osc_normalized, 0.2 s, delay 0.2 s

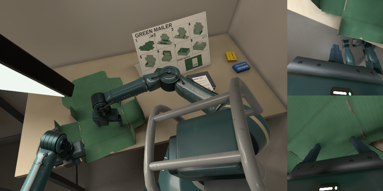R 486 69 15, 0 0 -100, -67 -74 0, 100. L 388 270 110, 1 0 -100, -34 -94 0, 0. Base. Camera 20 175 857, 47 -33 -82, -65 -76 -7

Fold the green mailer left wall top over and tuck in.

[0.000, 0.000, 0.000, 0.000, 0.000, 0.000, -0.82, 0.001, -0.019, -0.113, -0.003, 0.009, 0.013, 1.00, 0.000, 0.000, 0.000]
